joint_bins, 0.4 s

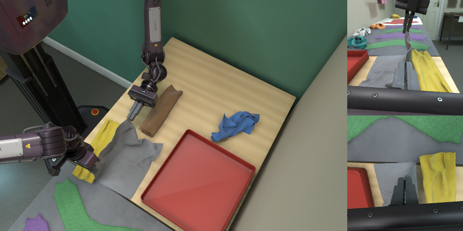R joints 44 58 -79 110 -55 -40 33, 410 -220 923, 25 0 -97, -97 -4 -25, 2. L joints 51 35 -127 70 41 42 -124, 398 24 917, 7 -99 -15, -99 -5 -12, 2. Torso joints 907. Base. Camera 817 -382 1957, -24 42 -88, 85 53 2

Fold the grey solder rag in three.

125 118 126 116 120 132 131 0 119 135 130 143 124 99 127 0 129 128 128 128
